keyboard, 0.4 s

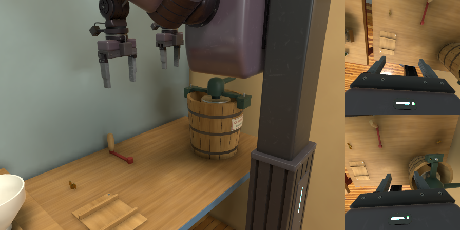R -12 182 1088, 0 100 0, 65 0 76, 62. L -161 182 818, 0 100 -1, 61 1 79, 92. Base. Camera 573, -1 34 94, 100 2 0

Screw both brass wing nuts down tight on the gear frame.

R> a4 f22 w36 q1
